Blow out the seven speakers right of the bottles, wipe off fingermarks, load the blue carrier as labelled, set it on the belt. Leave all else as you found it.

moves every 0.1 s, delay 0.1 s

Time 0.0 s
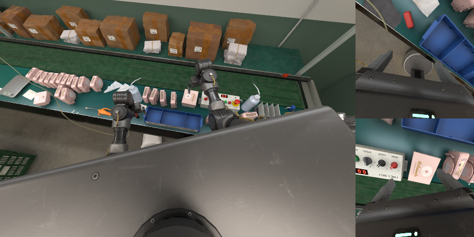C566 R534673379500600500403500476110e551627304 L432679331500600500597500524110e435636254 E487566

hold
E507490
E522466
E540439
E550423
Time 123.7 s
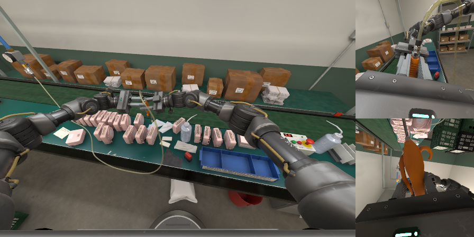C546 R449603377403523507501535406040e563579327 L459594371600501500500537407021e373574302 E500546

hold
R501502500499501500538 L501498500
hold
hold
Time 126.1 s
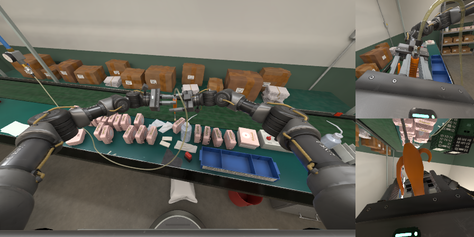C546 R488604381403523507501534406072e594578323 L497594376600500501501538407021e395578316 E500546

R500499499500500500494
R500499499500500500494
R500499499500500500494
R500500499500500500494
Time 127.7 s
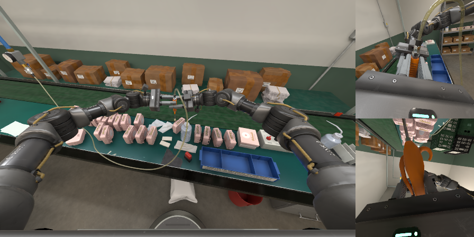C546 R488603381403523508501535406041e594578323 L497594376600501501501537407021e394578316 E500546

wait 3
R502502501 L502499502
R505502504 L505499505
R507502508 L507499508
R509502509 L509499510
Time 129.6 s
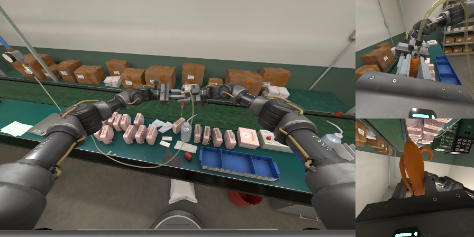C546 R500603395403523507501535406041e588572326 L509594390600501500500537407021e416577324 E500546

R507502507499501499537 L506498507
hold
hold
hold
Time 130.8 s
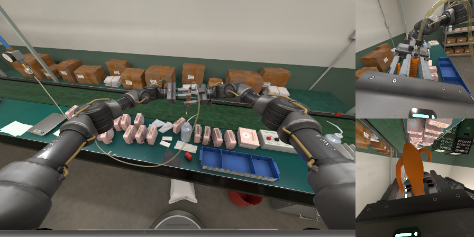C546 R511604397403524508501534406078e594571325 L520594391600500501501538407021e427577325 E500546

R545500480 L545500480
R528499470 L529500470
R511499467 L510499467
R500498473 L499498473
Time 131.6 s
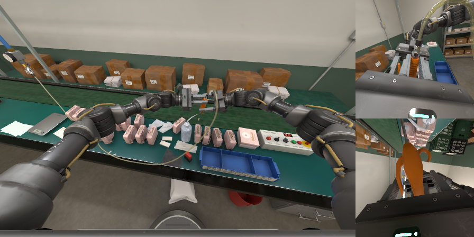C546 R529604382403524508501534406078e618573313 L538593377600500501501538407021e426581325 E500546

R500500500500500500494
R499499499
R499499499500500500494
R500500500500500500494
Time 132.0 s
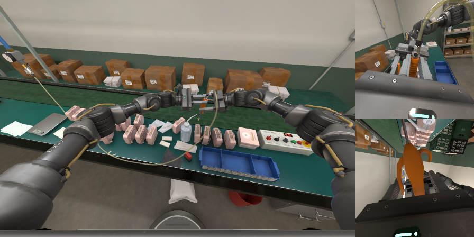C546 R529604382403524508501534406072e618573313 L538594376600500501501538407021e426581324 E500546

R501500500500500500494
R500500499500500500494
R499500499500500500494
R499500499500500500494 L499499501
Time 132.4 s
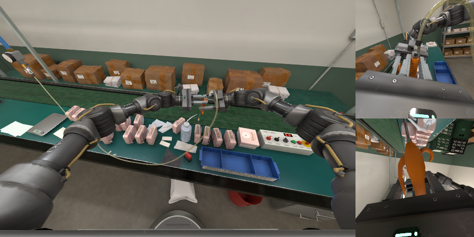C546 R529604382403523508501534406060e617573312 L538594376600500501500537407021e426581324 E500546

R499501498500499500494
R500501498500499500494
hold
R500501498499500500494
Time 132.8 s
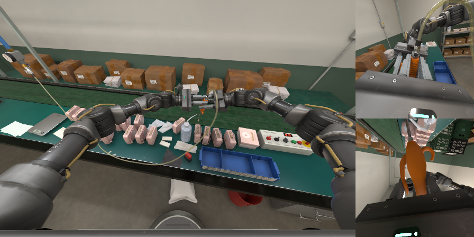C546 R529603382403523507501535406049e617573313 L538594376600501500500537407021e426581324 E500546

hold
R500501499499500500494
hold
R500502499500500500495
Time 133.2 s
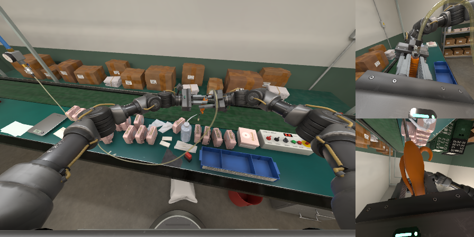C546 R529603382403523507501535406041e617573313 L538594376600500501501537407021e426581324 E500546

hold
R500501499
hold
hold
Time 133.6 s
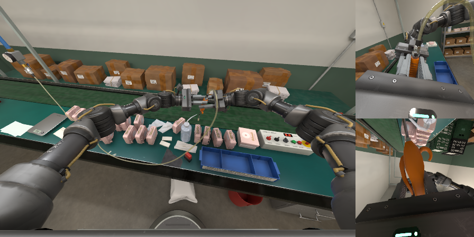C546 R529603382403523507501535406041e617573313 L538594376600501501501537407021e426581324 E500546

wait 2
R500502497 L500499497
R499502493 L499499493e494498500
R499501488 L498498489
R498501485 L498498486
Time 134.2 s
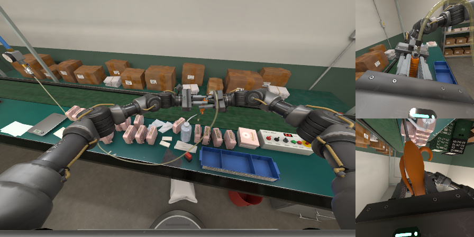C546 R528604381403523507501535406041e618574312 L538594375600501501501537407021e425581324 E500546

R499501484e511500492 L498498484
R498502484 L498499484
R499501484 L498499485
R498502484 L498499484
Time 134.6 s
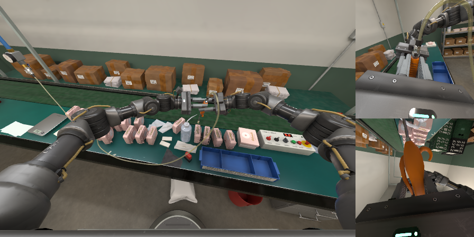C546 R528604375403523508501535406041e623574309 L537594370600500502501537407021e420582323 E500546

R499501488 L499498488
R500501493
L500499498
hold
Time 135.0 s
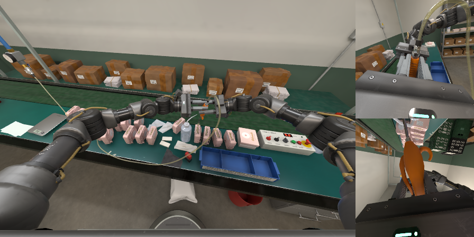C546 R527603371403523508500535406041e625575306 L537594365600500502502537407021e417582322 E500546

R500502499
R500502498 L499499498
R499502492 L499499493
R499502487 L499499488
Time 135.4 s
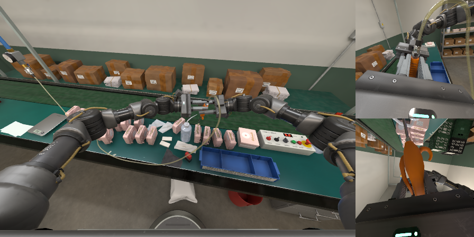C546 R527604370403523508500535406041e626575306 L536594365600500502502537407021e417583322 E500546

R499502484 L498499485
R498501484 L498498484
R498501484 L498498484
R500501484 L499499485
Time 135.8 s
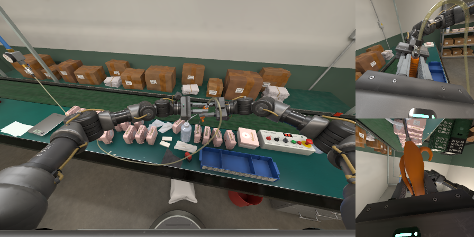C546 R527604365403523508500535406041e628576303 L536594360600500502502537407021e414584321 E500546

R506502485 L506499486
R514502487 L514499487
R525502488 L526499488
R533502489 L533499489
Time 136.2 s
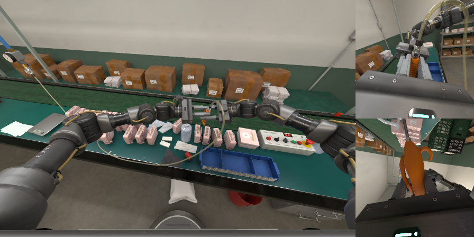C546 R529604360403523508500535406041e633577299 L538594354600500502502537407021e414585320 E500546

R529502494 L529499495e525498506
R520502501 L520499501
R509501508 L509498509
R504501513 L504498513
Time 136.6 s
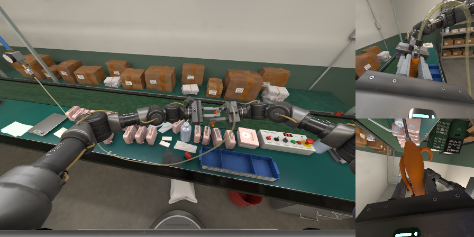C546 R540603358403522508500535406041e637575294 L549594353600500502502537407021e422585323 E500546

R503502514 L503499515
R504502514 L504499514
R505502514 L505499514
R504502514 L504499514
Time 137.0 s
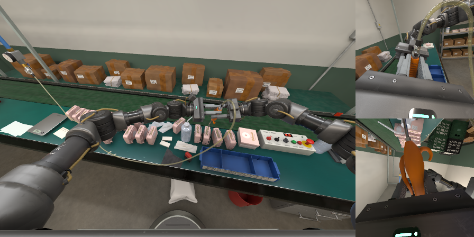C546 R542603363403523508501535406041e636574296 L551594358600500501501537407021e427584323 E500546

R503502514 L503499514
R503501515 L503498515
R504501514 L503498514
R504502514 L504499514
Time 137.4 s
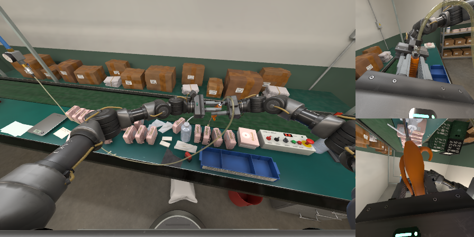C546 R543603369403523507501535406041e632573300 L553594364600500501500537407021e431583324 E500546

R504502514 L504499514
R505502514 L505499514
R509502511 L509499511
R515502506 L515499506
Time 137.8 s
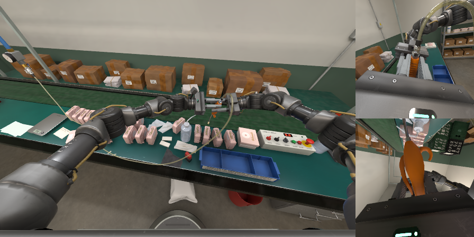C546 R545603375403523507502535406041e629572304 L554594370600501500500537407021e437581325 E500546

R525502498 L525498498
R533501492 L533498492
R531502489 L531498489
R523502488 L523498488
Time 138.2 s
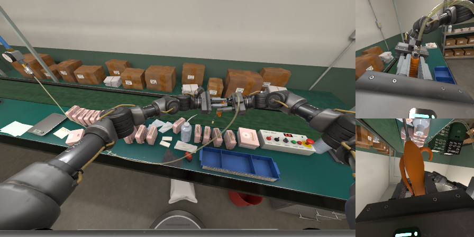C546 R554603375403523507502535406041e631570302 L563594370600501500500537407021e446581324 E500546

R511502487 L511499487
R503501486 L503498486
R500501485e512498487 L499498485
R500501484e511499487 L500498484
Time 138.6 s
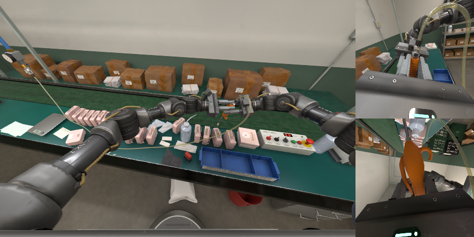C546 R560603370403523507502535406041e636569297 L569594365600501501500537407021e449582323 E500546

R501502484 L501498484
R501502484 L501499484
R501502484 L500499484e492501501
R500502484 L500498484
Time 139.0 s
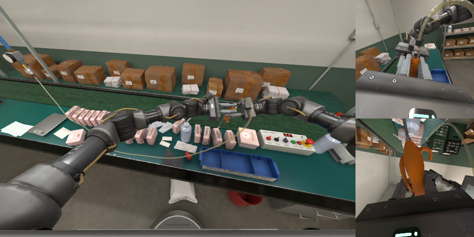C546 R560604364403523508501535406041e640569292 L569594359600501501501537407021e445584323 E500546

R500501484 L500498485
R501502484 L500498484
R501502484 L500499485
R501502484 L500499485
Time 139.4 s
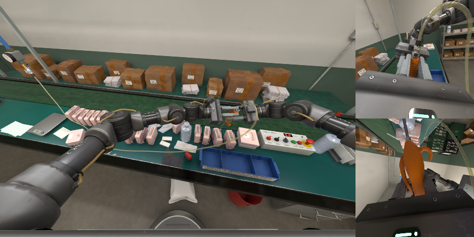C546 R560603358403523508501535406041e644570287 L570594353600501502501537407021e443585323 E500546

R500502486 L500498486
R500502487499499500537 L500499488
R500502492 L500498492
hold
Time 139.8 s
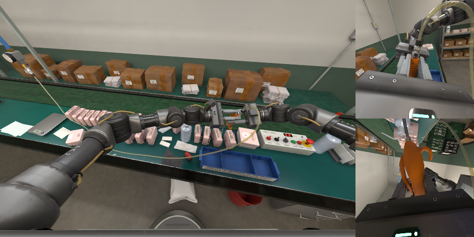C546 R561603353403523508500535406047e647570282 L570594347600500501501537407021e441586323 E500546

hold
hold
hold
R500498499 L499499500
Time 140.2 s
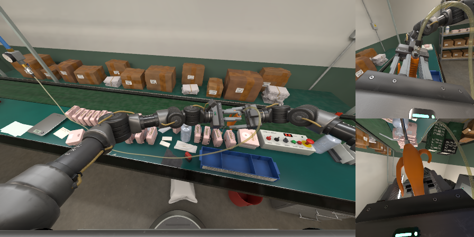C546 R561604352403523507501535406078e647570282 L570593346600500501501538407021e441586323 E500546

R500494501 L500494501
R500487504 L500487504
R500475509 L500474508
R500464512 L499463512
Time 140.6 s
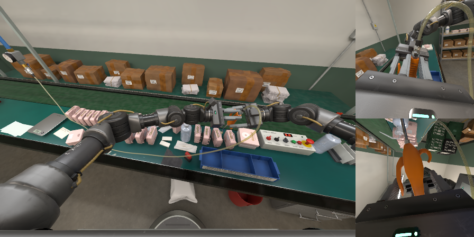C546 R561602352403523507501534406078e647569282 L570591347600500501501538407021e441585323 E500546

R499458513 L499458514
R499459513 L499459513
R499467510 L500468510e502476506
R500480507 L500479506
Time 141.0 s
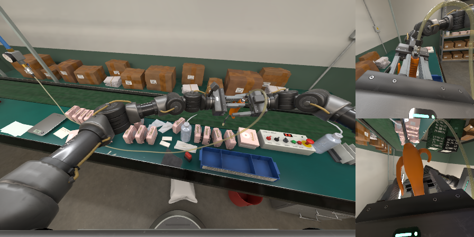C546 R561586358403523507501535406078e646564286 L570576352600500501501538407021e441575326 E500546

R500490503500501500500 L500491503
L500496501
hold
hold
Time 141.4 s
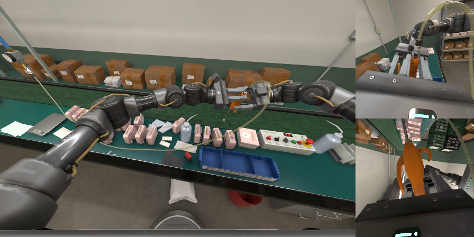C546 R561581360403523508501534406078e645562287 L570571354600500501501538407021e442571327 E500546

hold
R506499499
R514497498
R528493497
R539490495
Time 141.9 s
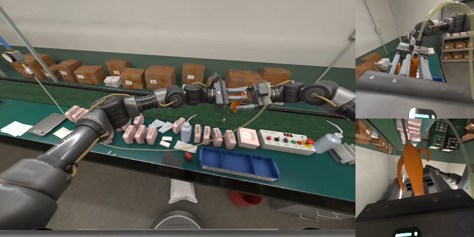C546 R563580359403523508500534406078e646561286 L570571354600500501501538407021e442571327 E500546

R543492491500499498500e510481487
R539497487501498495494 L500500498
R529504482503495490500 L499500493
R520511478504493485500 L497500486
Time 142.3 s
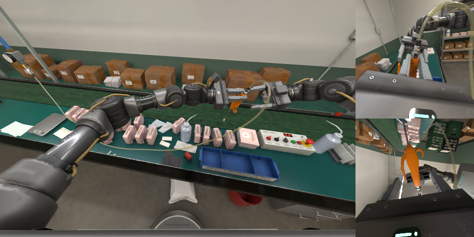C546 R579578356404526507502535406078e649555281 L570571354600500501501538407021e441571327 E500546

R514515475504492482494 L494499473
R512516473504492481500 L491499460
R512517471504492481494 L490499449
R512517471504492481500 L489499444e484509498
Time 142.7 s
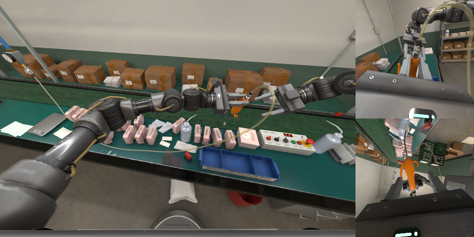C546 R587583347411546500519538409066e650546278 L568571344600500501501538407021e437574326 E500546

R513518472504492481496 L489499441e487508498
R514517473504492481500 L489499442
R514517473505492481500 L488501443
R514516474504492482500e504490489 L486503445500501500500
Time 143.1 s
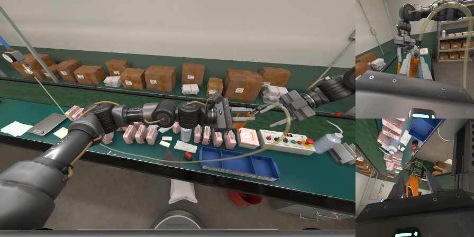C546 R592590336426567495538536415056e652541275 L564571321600500502501538407021e432577326 E500546

R514516474504492482500e503486488 L481509452500501502500
R514515474504492482500e503486487 L475515462500501506500
R514515474504492482500e503491488 L470522477500500512500
R514515474504492481500e503493489 L467527488500500517500
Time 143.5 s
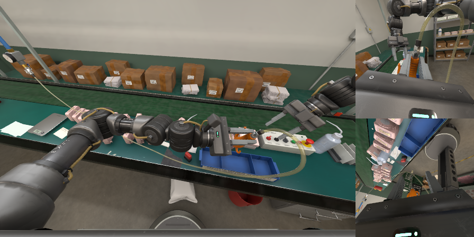C546 R598597325446584493556530422056e653537270 L556574302600504501499537407021e428582324 E500546

R515515474504493481500e503494489 L464532498500500519500
R515515474504493482500 L461535504500500520500
R515514474504492482500 L459536508500500520500
R515514475504492482500e502498493 L458537509500500520500e475462499
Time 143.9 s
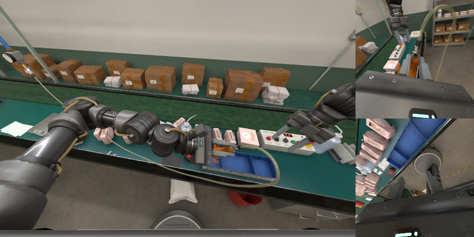C546 R604603315470595495569518430056e655535265 L542587299596528501491536407021e417569326 E500546

R514512477504493483500e500493494 L458537509500500520500e479465497
R513511479504494485500e499489494 L457537509500500521500
R510508484503495489500e499491496 L457536508500500521500
R506505490501497493500e499494500 L457536508500500521500
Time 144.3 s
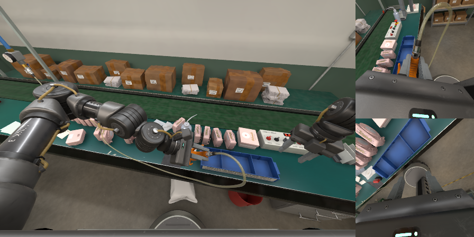C546 R610608305493600499579505439056e655533262 L525602302584554501481532407021e408556325 E500546

R503502495e499497501 L457536508500500520500
L457535509499500520500
R500500500500500500500 L456535509499500520500
L456535509500500520500
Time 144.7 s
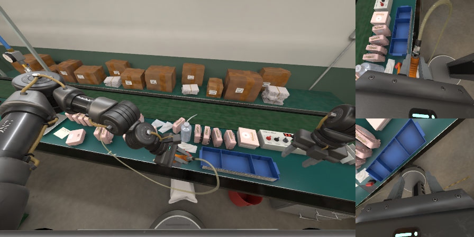C546 R612610303500600500581500441056e655531262 L507616305567575501473525407021e404548323 E500546

L456535508501500520500
L455534508500500521500
L455533508500500521500e512491503
L456533508500499520500
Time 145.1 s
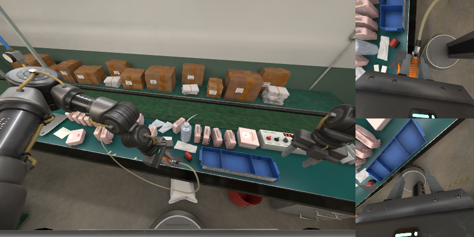C546 R612610303500600500581500441056e655531262 L489630308543590500467516407021e404545323 E500546

L456533508500500520500
L456533508500500520500
L461531511500500520500
L468532515501500518500
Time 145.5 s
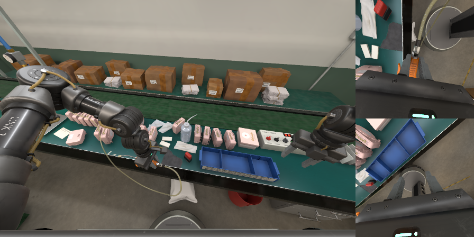C546 R612610303500600500581500441056e655532262 L471644311517599500465506407021e408546325 E500546

L481532521500500511500
L491534527500500505500e507519502
L499533531
L504531534
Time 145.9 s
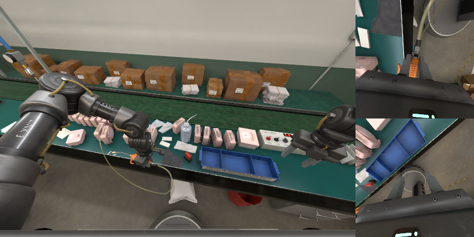C546 R612610303500600500581500441056e655531262 L462658319500600499464499407021e413553326 E500546

L507530534
L507529532e511527500
L506527526e507529498
L504524519
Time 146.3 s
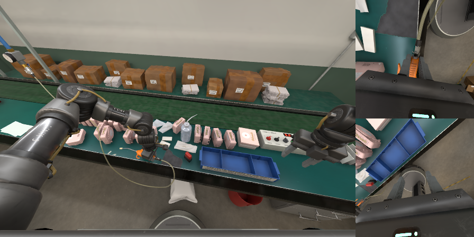C546 R612610303500600500581500441056e655531262 L464671333500600499464499407021e417562327 E500546

L502522512
L502518507
L501515503
L501511500
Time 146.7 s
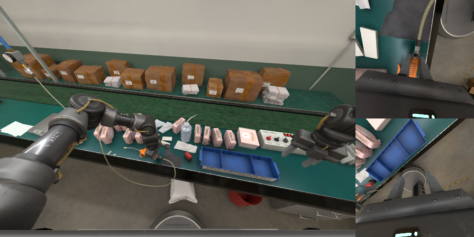C546 R612610303500600500581500441056e655531262 L465680339500600499464499407021e420571326 E500546

L500506500
L500502500501500500523
hold
hold
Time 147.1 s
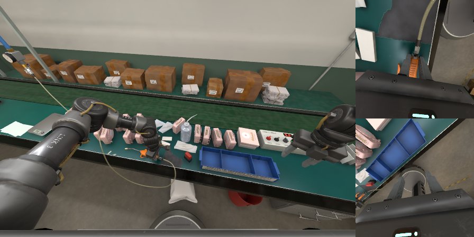C546 R612610303500600500581500441056e655531262 L465683339500600500464500407021e421573326 E500546

hold
hold
hold
L500495499
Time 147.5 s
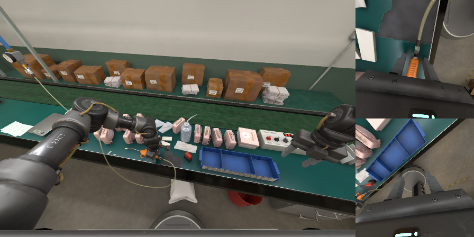C546 R612610303500600500581500441056e655531262 L465683339500600500464500407044e421573326 E500546

L500489499
L500478500
L500468501
L500458500
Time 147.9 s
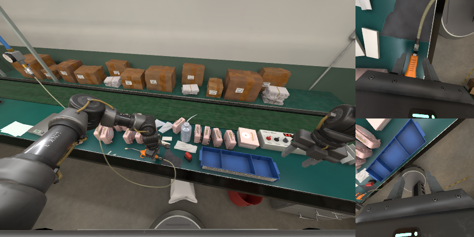C546 R612610303500600500581500441056e655531262 L465677339500600501464501407044e419570326 E500546

L499454500e493464503
L500456500
L500461500
L500473499
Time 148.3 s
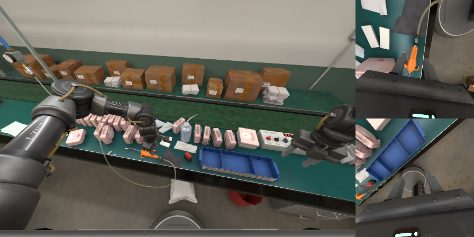C546 R612610303500600500581500441056e655531262 L465659339500600501464501407044e416557327 E500546

L500483500
L499492500
hold
L500500500
